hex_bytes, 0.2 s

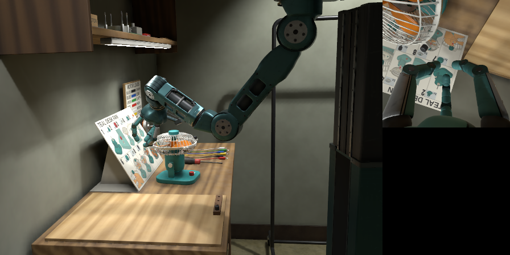R -187 304 1367, -43 87 23, -44 2 -90, 28, tips 0 -22 152, 19 11 153, -19 11 152. Base. Camera 495, -1 19 98, 100 3 0

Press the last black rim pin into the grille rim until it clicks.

960A4985E720691B85CFC800800800800800800800800800800800800
